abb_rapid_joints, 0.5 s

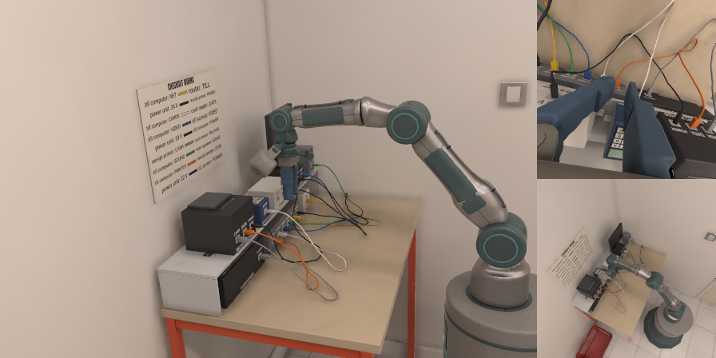R joints -2 33 63 2 84 -5, 661 29 1029, 0 3 -100, -11 99 3, 19. Torso joints 31. Base. Camera -35 1395 1594, 46 -83 -31, -88 -47 -8
MoveAbsJ [-1.6,32.5,63.3,2.0,84.1,-5.0], vmax, fine, tool0;
g_MoveTo 19.0;
Set_torso [31.5];
Set_base [0.0,0.0,0.0];

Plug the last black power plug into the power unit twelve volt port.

MoveAbsJ [-1.7,32.5,63.3,2.1,84.1,-4.9], vmax, fine, tool0;
Set_base [12.2,-116.6,0.1];
